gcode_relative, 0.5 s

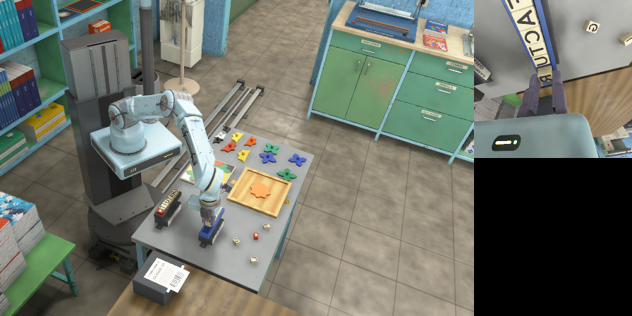R 727 -47 99, 10 5 -99, 89 45 11, 20. Base. Camera 1369 -629 1140, -53 54 -65, 64 76 11

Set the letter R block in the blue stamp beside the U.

G91 G1 X-2.6 Y3.2 Z-6.6 A0.0 B-0.7 C-0.7 S10.3
